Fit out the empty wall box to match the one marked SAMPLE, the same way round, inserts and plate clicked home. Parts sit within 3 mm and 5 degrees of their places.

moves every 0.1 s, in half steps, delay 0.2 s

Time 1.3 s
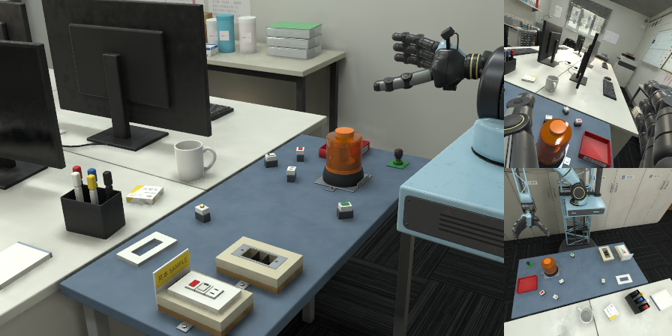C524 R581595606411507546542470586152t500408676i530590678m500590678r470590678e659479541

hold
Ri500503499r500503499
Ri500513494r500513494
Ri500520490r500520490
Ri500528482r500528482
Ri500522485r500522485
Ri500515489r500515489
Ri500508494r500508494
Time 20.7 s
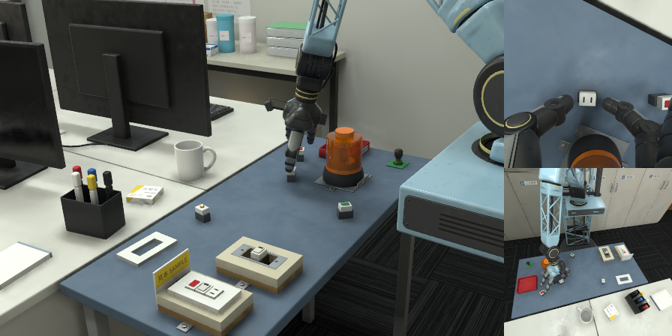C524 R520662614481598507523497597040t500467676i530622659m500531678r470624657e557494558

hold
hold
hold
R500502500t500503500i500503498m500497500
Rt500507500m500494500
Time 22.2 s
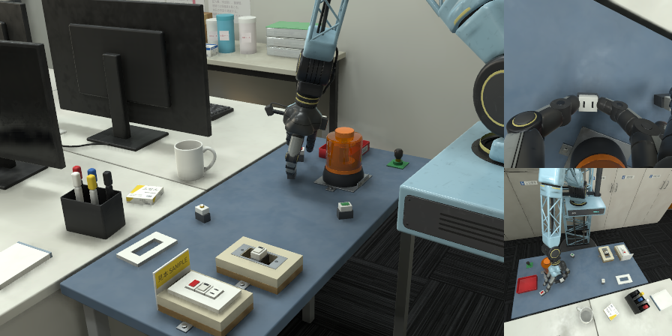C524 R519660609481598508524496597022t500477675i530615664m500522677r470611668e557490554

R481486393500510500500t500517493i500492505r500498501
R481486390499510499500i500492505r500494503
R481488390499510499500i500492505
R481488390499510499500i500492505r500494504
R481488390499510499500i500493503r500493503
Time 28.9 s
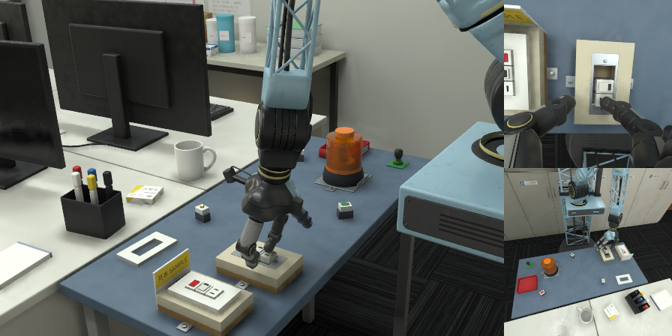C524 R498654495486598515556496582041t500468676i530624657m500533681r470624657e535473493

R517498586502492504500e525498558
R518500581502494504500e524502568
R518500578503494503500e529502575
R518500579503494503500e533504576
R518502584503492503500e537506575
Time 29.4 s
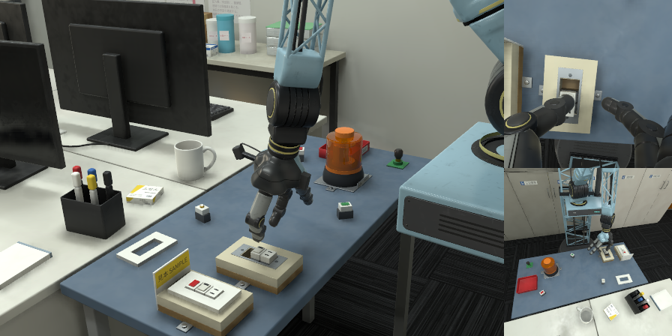C524 R502651515481597515551497586040t500468676i530625657m500531678r470624657e543471508

R519500585502492504500e542506576
R521502590503492506500e546508574
R521502593503492506500e549510574
R521502595502492504500e553512573
R521500598502492504500
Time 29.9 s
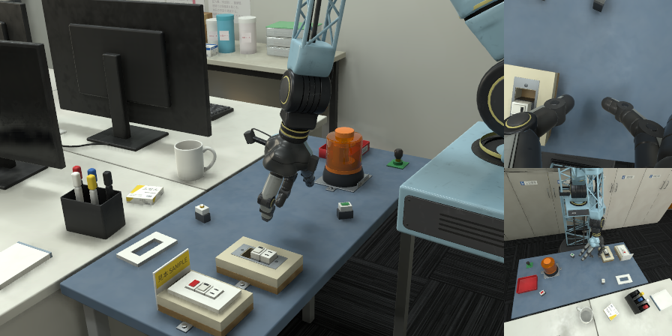C524 R506652537477596515545496589040t500468676i530625657m500531678r470624657e554473528

R523500602503492506500
R525502609503492506500
R525502612503492506500
R525502612503492506500
R525502609502490507500
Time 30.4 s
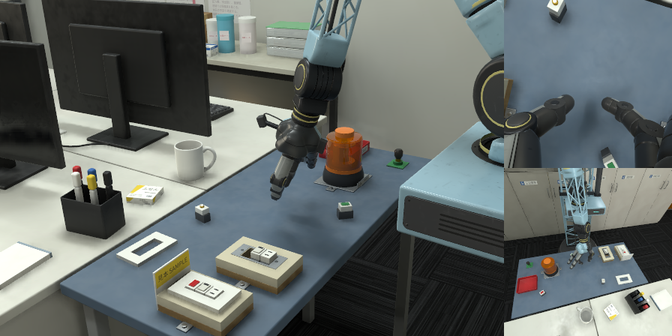C524 R512652564472595515537497593040t500468676i530625657m500531678r470624657e569477545

R526502611502490507500
R528500612503490506500
R525500609503490506500
R525502609502492507500
R525502612502492507500
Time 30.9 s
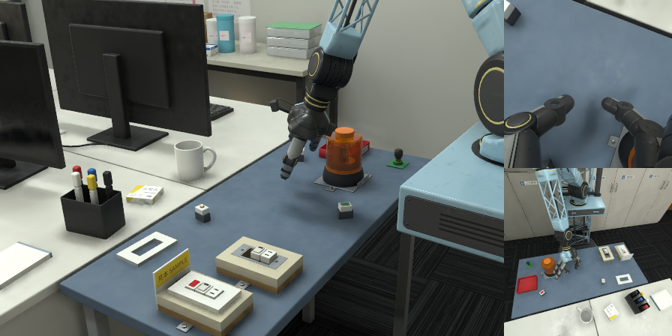C524 R517653591467593514530497595040t500467676i530625657m500531678r470624657e583482558

R525502612500490506500
R523500611500490506500
R526502611503492506500
R526502611503492506500
R524502607502490507500
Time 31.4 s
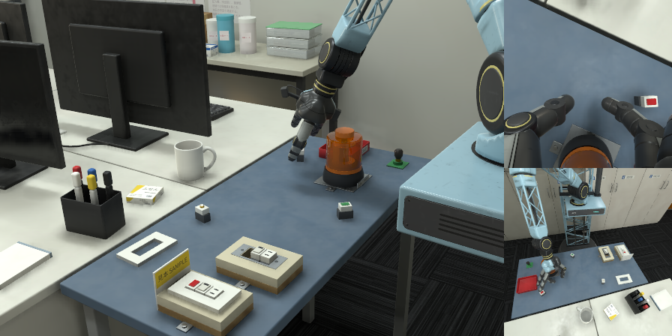C524 R524653623461591510520498598040t500467676i530625657m500531678r470624657e601495573

R523500602502490507500
R521500581
R509500549502498504500
R504500522
R503500508501500501500
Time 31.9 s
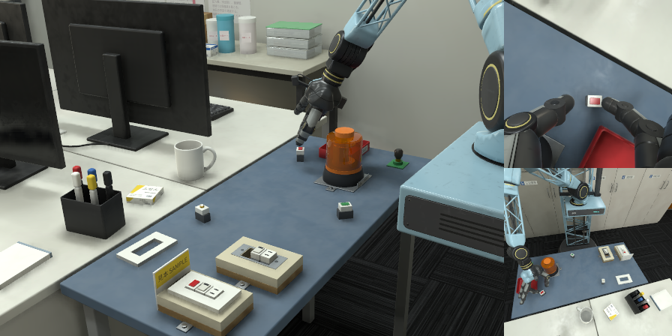C524 R529654647456590508513498599040t500467676i530625657m500531678r470624657e610506581

hold
hold
hold
R499504499
R497510497
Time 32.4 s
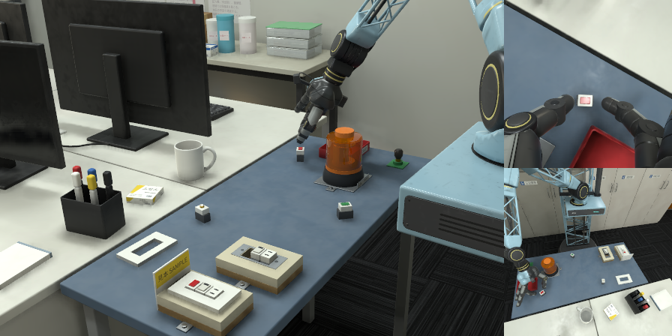C524 R529654649455589508513497599040t500467676i530625657m500531678r470624657e610507582

R497522497
R497532497500498500500
R497542497
R499546499
R500534500
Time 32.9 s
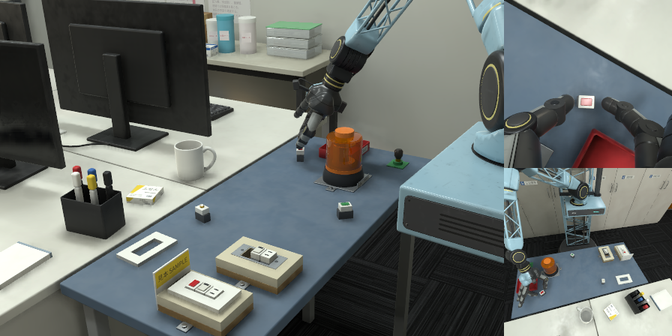C524 R529660649455589508512497599040t500467676i530625657m500531678r470624657e610512584

R500520500
hold
hold
hold
R499502499t500503500m500496499
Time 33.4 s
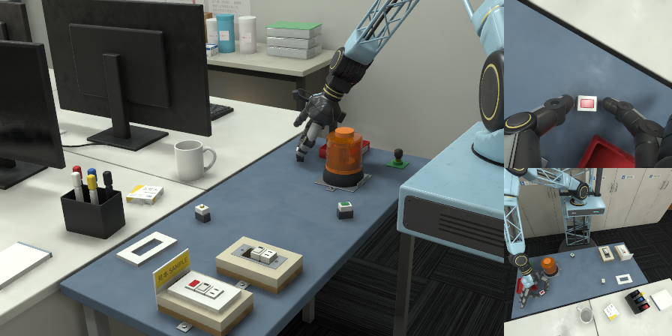C524 R529665649455589508512497599040t500467676i530625657m500531678r470624657e610515586

Rt500506500m500494499
R500502500t500510500m500495500
Rt500504500m500496500
Rt500504500m500496500
Rt500503500m500495500
R499492499t500503499m500495498
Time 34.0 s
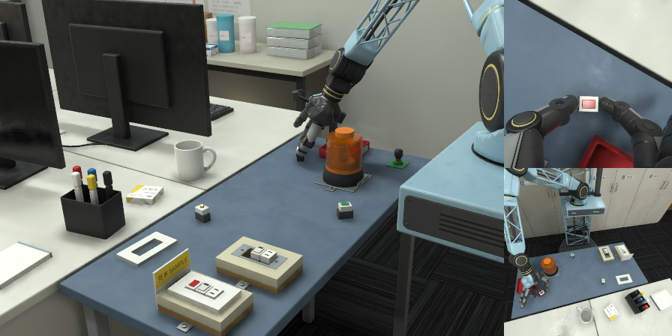C524 R528666649455589508512497599027t500475676i530625657m500525678r470624657e610516587

R500482497t500510497i500497503m500485495r500496503
R497466486500502500500t500517494i500493506m500475490r500493506
R493458469500504500500t500518493i500491508m500473489r500493506
R483464441500506500500t500519493i500492507m500473489r500492506
R476480416500508500500i500492506r500492506
R473490399500508500500i500492506r500492506
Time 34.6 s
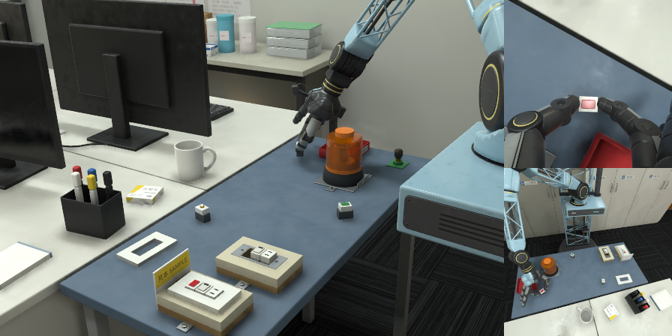C524 R527659644455589509514497599022t500477675i530618663m500522677r470618663e609507582

R471492392500510500500i500494504r500492505
R471490392499510499500i500494504m500472488r500492505
R470490391499510499500i500497502r500493504
R471492392499510499500i500496502r500493504
R471492392500508500500
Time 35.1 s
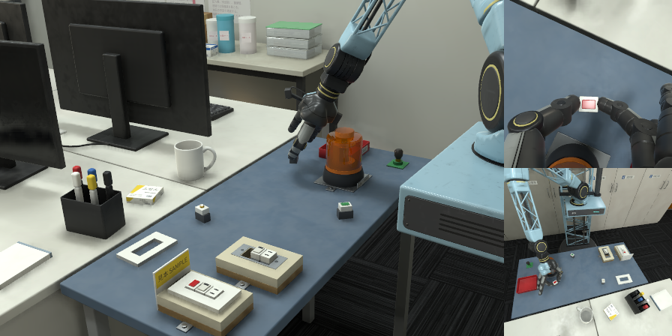C524 R521656621456589513522497598022t500477675i530608670m500522677r470607670e604497575

R470492394500508500500r500495503
R471492392499510499500i500496502r500496502
R471492392499510499500i500495503
R471492392500508500500
R471492392500508500500
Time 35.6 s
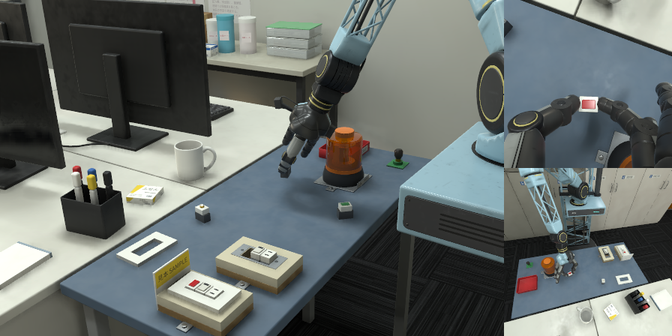C524 R513653589458589517532497595022t500477675i530603673m500522677r470599675e593487565

R471492392499510499500
R468492392499510499500r500499500
R470492394500510500500
R470492394500510500500
R471490392499510499500r500498501
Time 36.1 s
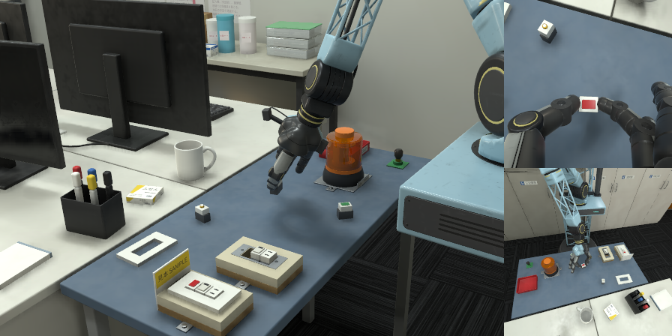C524 R506651561460589521540496592022t500477675i530599675m500522677r470597676e578483557

R470492391499510499500
R470492391500510500500
R471492392500510500500
R471490392500510500500
R471492392499508499500
